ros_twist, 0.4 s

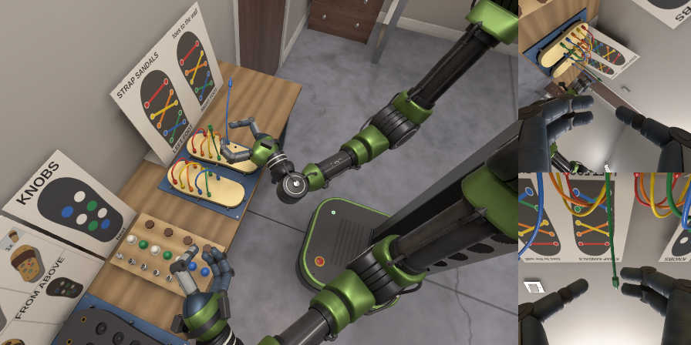R 597 112 999, 98 3 19, -1 99 -10, 40, tips 0 -29 129, 12 28 130, -12 28 131. L 493 418 1064, 54 -83 -13, 51 21 83, 27, tips 0 22 129, 12 -22 130, -12 -21 130. Base. Camera 359 503 1586, 16 -46 -87, -93 -37 3

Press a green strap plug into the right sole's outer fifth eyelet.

right_twist: {linear: {x: 0.016, y: 0.026, z: 0.003}, angular: {x: -0.05, y: -0.16, z: -0.01}}
right_gripper: {position: 0.040}
right_thumb: {thumb_x: 0.000, thumb_y: 0.000, thumb_z: 0.000}
right_index: {index_x: 0.000, index_y: 0.000, index_z: 0.000}
right_middle: {middle_x: 0.000, middle_y: 0.000, middle_z: 0.000}
left_twist: {linear: {x: 0.000, y: 0.000, z: 0.001}, angular: {x: 0.00, y: 0.00, z: 0.01}}
left_gripper: {position: 0.027}
left_thumb: {thumb_x: 0.000, thumb_y: 0.000, thumb_z: 0.000}
left_index: {index_x: 0.000, index_y: 0.000, index_z: 0.000}
left_middle: {middle_x: 0.000, middle_y: 0.000, middle_z: 0.000}
cmd_vel: {linear: {x: 0.000, y: 0.000}, angular: {z: 0.000}}
